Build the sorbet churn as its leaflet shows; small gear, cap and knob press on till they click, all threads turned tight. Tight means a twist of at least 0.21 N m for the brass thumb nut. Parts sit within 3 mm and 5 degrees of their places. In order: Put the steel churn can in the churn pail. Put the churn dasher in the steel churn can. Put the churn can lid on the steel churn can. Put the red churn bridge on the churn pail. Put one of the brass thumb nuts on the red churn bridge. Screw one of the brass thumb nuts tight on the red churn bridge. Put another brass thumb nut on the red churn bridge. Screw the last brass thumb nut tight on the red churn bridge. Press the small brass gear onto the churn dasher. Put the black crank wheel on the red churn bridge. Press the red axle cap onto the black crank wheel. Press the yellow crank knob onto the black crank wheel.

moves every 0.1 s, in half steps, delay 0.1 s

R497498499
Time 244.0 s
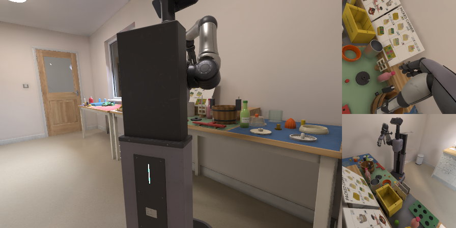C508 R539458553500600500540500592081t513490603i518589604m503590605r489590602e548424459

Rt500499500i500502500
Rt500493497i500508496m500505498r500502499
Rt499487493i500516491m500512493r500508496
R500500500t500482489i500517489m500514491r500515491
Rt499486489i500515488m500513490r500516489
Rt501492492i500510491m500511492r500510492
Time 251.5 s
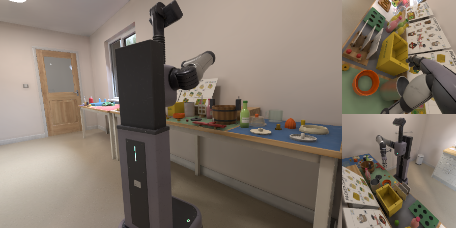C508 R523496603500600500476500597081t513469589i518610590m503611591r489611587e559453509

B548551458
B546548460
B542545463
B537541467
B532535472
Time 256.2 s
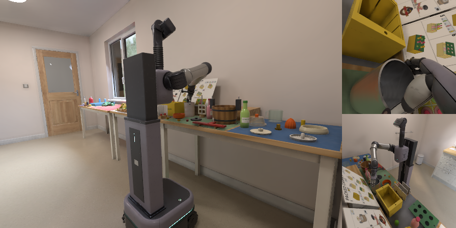C508 R543532638500600500496500600081t513479597i518600597m503597602r490595600e563463547

Rt500504502r500499500
Rt500503502
Rt500504502
Rt500502501m500501500r500501500
Rt500512503i500491504m500497501r500499500
Rt501527505i500483506m500492502r500496501
hold
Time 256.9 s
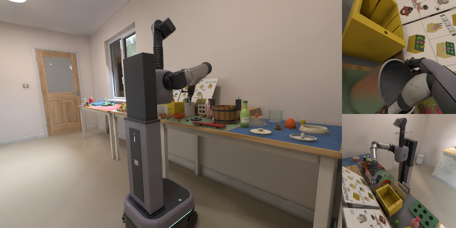C508 R543532637500600500496500600081t513487601i518598599m503596601r489593600e563463546

Rt500525504m500492502r501496501
Rt500525503i499487504m500491501
Rt500526503
Rt500527503i499486505m500491502r501496501
Rt500529503
hold
R498496501t500531503i499484505m501490502r501495502
R498470501
R498438501t500533502i499483505m501488502r501494502e500478487
R498404501t500534502i499482505r501492502e500468481
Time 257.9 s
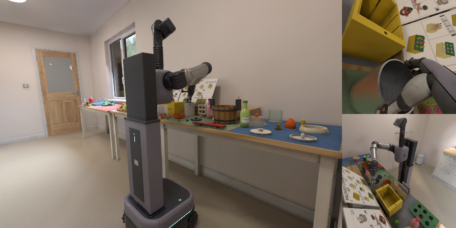C508 R543532637500600500496500600081t513490602i518596599m503596601r489593601e563463546

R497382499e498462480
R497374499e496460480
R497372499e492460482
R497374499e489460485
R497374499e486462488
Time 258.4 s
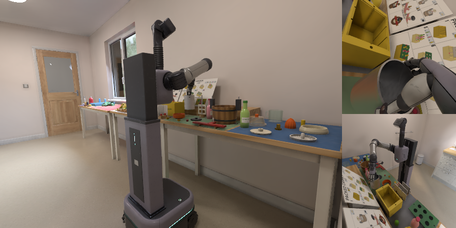C508 R543512638500600500497500600081t514490603i518596599m503596601r489592601e563456543

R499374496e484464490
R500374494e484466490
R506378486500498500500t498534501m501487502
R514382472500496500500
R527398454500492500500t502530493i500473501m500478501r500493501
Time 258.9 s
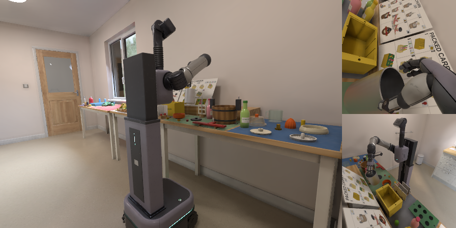C508 R544487637500600500496500600054t512517605i517581604m504585603r490586602e560448540

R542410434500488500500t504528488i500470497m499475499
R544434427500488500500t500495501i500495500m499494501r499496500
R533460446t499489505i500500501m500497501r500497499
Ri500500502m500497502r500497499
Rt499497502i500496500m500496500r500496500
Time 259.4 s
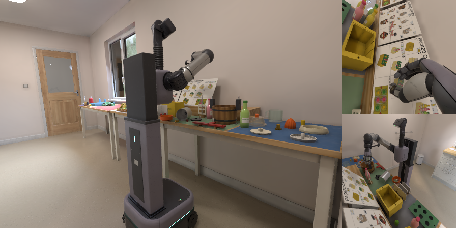C508 R551473626500600501490499599024t513528603i517562605m503568605r490579602e564445530

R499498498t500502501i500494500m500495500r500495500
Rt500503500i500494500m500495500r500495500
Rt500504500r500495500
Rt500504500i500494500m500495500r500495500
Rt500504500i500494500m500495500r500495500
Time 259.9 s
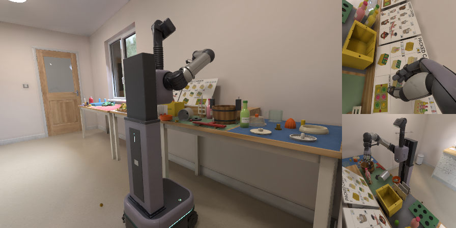C508 R551472625500600500490500599014t513530605i517553606m503559605r490572602e564445530

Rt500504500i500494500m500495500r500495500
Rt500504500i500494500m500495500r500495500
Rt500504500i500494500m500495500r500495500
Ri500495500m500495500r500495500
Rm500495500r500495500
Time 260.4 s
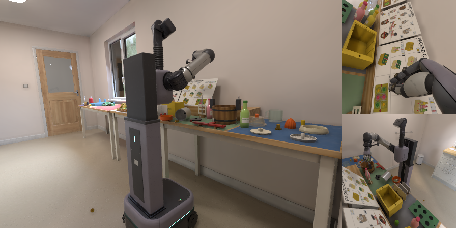C508 R551472625500600500490500599001t513535605i517545606m503552605r490564602e564445530

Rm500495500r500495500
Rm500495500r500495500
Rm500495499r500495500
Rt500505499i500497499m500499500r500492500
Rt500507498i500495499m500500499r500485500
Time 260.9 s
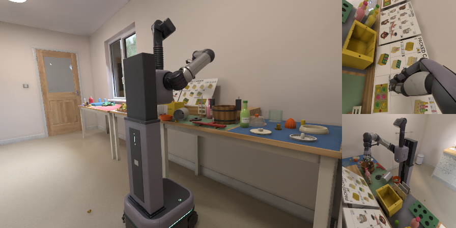C508 R551472625500600500490500599000t513535605i517544606m503545605r490557602e564445530

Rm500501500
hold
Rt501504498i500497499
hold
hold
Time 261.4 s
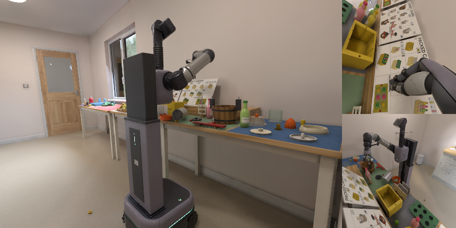C508 R551472625500600500490500599000t512536605i518542606m503545605r490542602e564445530

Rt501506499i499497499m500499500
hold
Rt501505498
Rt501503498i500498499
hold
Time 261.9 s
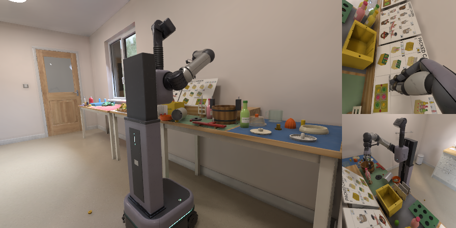C508 R551472625500600500490500599000t512536605i518543606m503545605r490542602e564445530

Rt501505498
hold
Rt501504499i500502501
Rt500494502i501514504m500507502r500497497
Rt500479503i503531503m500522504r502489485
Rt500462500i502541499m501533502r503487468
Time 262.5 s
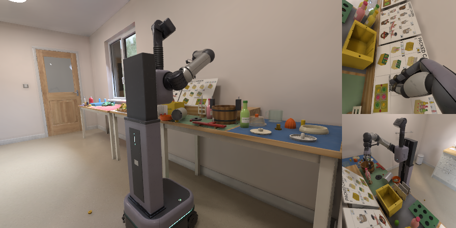C508 R551472625500600500490500599000t511534605i518545606m503546605r490541601e564445530

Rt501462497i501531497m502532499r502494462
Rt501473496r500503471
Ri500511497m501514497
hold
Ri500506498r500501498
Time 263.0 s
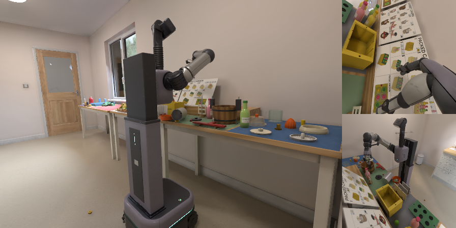C508 R551472625500600500490500599081t512491604i520583606m505585606r492533557e564445530

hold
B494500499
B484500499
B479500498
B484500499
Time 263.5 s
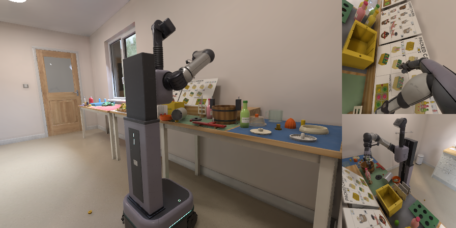C508 R549473623499600500490500599081t512489603i520589604m505589605r492534555e560445526

B491502505
B489507518
B480514534
B469520549
B460524562
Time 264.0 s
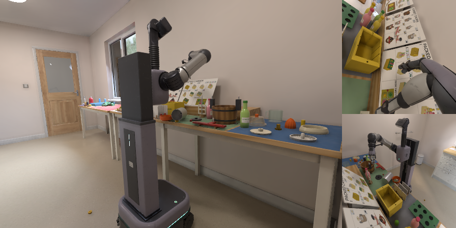C508 R535473625499600500484500599081t512489603i520589604m505589605r492534555e549445532

B454526570
B452527574
B452527574
B455526570
B461523561
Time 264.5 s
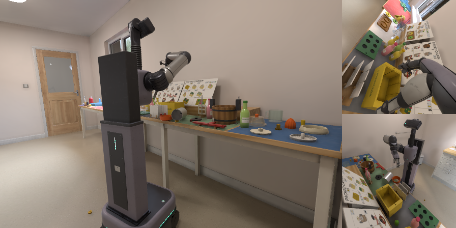C508 R484472630500600500462500592081t512489603i520589604m505589605r492534555e523445542

R499498498 B470518548
B480512533
B490506516
hold
hold
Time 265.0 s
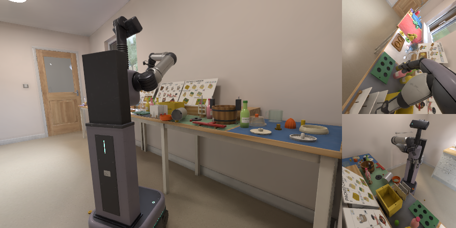C508 R450472627500600500448500586081t512489603i520589604m505589605r492534555e502445547

hold
hold
hold
R497496499
R500486500e500488500
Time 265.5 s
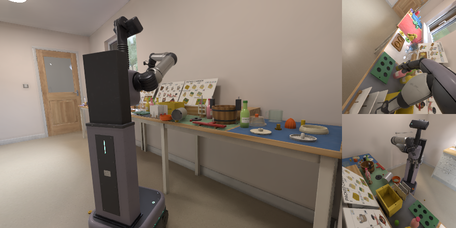C508 R451472627500600500448500586081t512489603i520589604m505589605r492534555e502445547

R497470499e500470500
R497450499e500452500
R497434499e497440499
R497428499e496436499
R497432499e496438499
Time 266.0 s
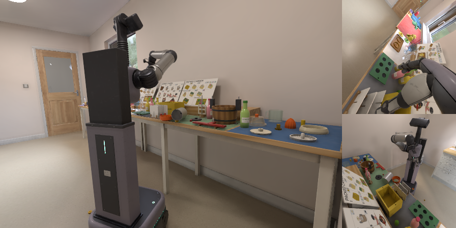C508 R451466627500600500448500586081t512489603i520589604m505589605r492534555e502439547

R497438499e498442501
R497440499e500444500
R497442499e500444500
R497446499e502444499
R497456499e504446501
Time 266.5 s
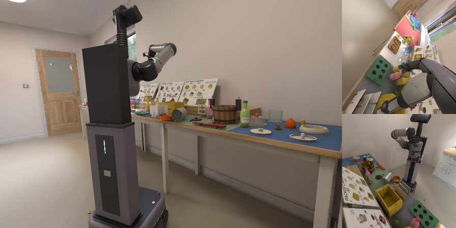C508 R451453627500600500448500586081t512489603i520589604m505589605r492534555e502426547

hold
hold
R500494500
hold
hold
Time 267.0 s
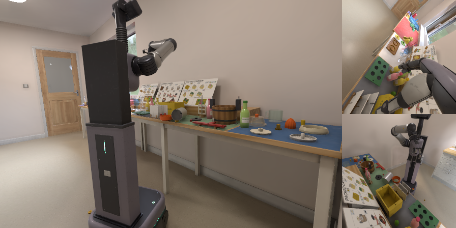C508 R451449627500600500448500586081t512489603i520589604m505589605r492534555e502421547

hold
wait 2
R498502501
R502508506503498503500
R506522513506496505500
R513536521511494509500
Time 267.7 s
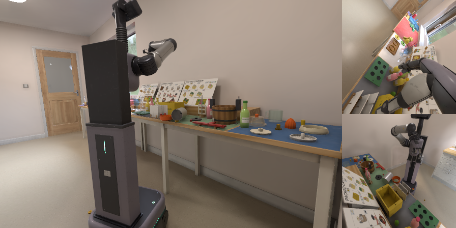C508 R451450628499600501448498585081t512489603i520589604m505589605r492534555e503422547

R519552528516492512500
R527568532522492516500
R531584532527490519500e554552492
R537598530530490522500e560562485
R539612525534492523500e563570480
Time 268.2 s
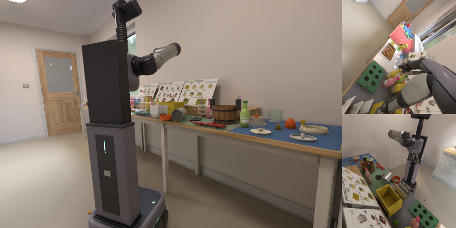C508 R455461634490599512444484582081t512489603i520589604m505589605r492534555e509428546

R543622518539494525500e567582473
R545630505542498527500e569594466
R546634488546502527500e568596456
R549634470548506527500e566600444
R550630451551512528500e563602432
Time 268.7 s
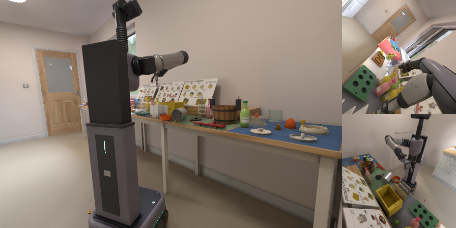C508 R463484637473589537447455572081t512489603i520589604m505589605r492534555e522444541

R552624431551520528500e556598424
R554614412548528527500e550596411
R557600394548536525500
R563584380544544522500
R568570370541552519500
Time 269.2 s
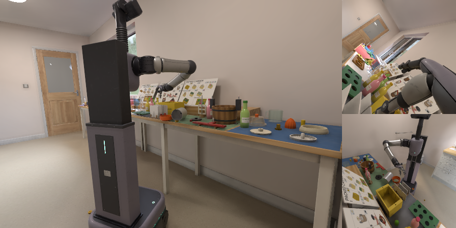C508 R475508621468565570470424557081t512489603i520589604m505589605r492534555e534465523

R570556363536558516500
R573542358531562511500
R574530355526564509500
R574520355519564507500
R570512361514562504500
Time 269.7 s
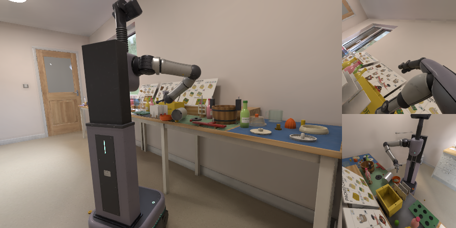C508 R490516595495547588498412547081t512489603i520589604m505589605r492534555e537473503

R565504371511560501500
R558500383506556498500
R550496399503548497500
R541496416501540497500
R530496436501532497500
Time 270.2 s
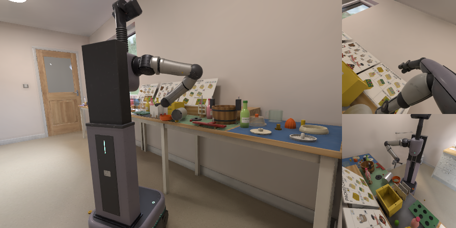C508 R501516574524543587512410541081t512489603i520589604m505589605r492534555e536474492

R518496457
R509496476502512499500
hold
R499498498500502500500
hold
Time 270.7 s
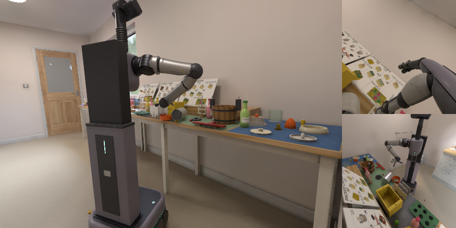C508 R505515567535542584516409539081t512489603i520589604m505589605r492534555e536473487

hold
hold
hold
R499500503
R499500504
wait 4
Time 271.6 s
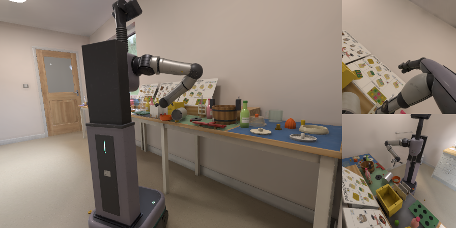C508 R505516568535542584516409539081t512489603i520589604m505589605r492534555e536473488

R499506504t500502501i500497501m500499500
R500514508t500510503i500492503m500495501r500500499
R504522511t500504501i500495501m500495500r499500500
R504524511t500505501i500496501m500497500
R504526513t500515502i500492501m500492500r500500499
R504526511t500501500i500497499m500495500r500500501
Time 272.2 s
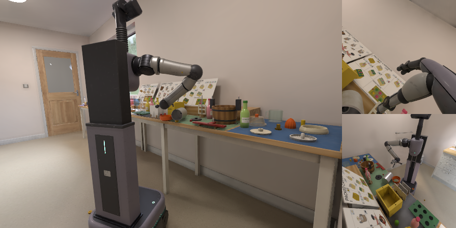C508 R506519569535542584516409539071t512499606i520581606m505583605r491534555e536475491

R504526513t500499499i500499499m500495500
R504524513t500495498i500500499m500496500r500500501
R504524513t500500499i500497500
R504524513t500502500i500496500m500495500
R502526512t500504500i500496500e495518518
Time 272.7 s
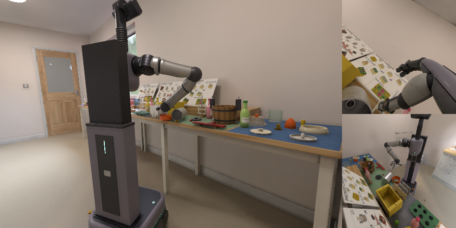C508 R507524572535542584516409539063t512500605i520576606m505576605r491534556e536477495

R502526512t500508500i500496500m500495500e496518514
R504526511t500508500i500496500m500496500
R504526513i500496500m500495500
R504526513i500496500m500496500
R504526513t500503500i500496500m500495500
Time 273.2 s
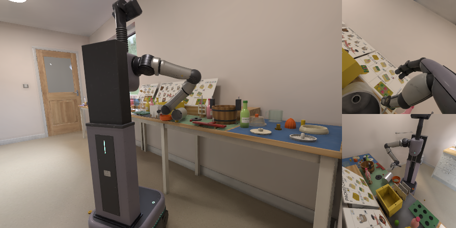C508 R508529574535542584516409539049t512508605i520570606m505569606r491534556e535481499

R504524513i500496500m500496500
R504524513t500507500i500495500m500495500
R505526515t500503500i500495500m500496500
R505526517t500504500i500495500m500495500
R507524523t500504500i500496500
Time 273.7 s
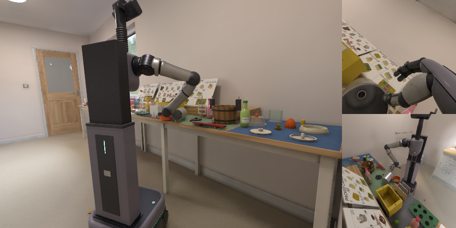C508 R509534576535542584516409539037t512513605i520564606m505562606r491534556e534483502

R510520526t500505500i500497500
R511516530t501508498i500495499m500496498r500500499
R513512534t501516496i499492498m500493497r500500497
R513510534t500501500i500501500m500501500r501500500
R511506534t499495501r500500501
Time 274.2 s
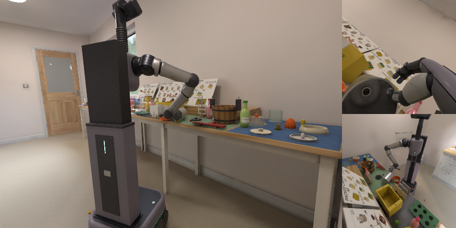C508 R511538582535542584516409539017t513526603i519556604m505555604r492534554e533485507

R508504525i501504501
hold
Rt500499500
Rt500505500i500496500m500496500
Ri500495500
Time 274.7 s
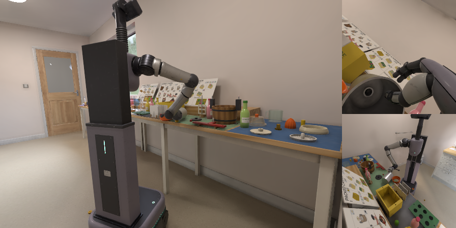C508 R513538585535542584516409539027t512520604i520559605m505559605r491534555e533485508

Ri500495500m500495500
Rt500504500i500495500m500496500
Ri500495500m500496500
Rt500503500i500495500m500495500
Rt500504500i500494500m500495500
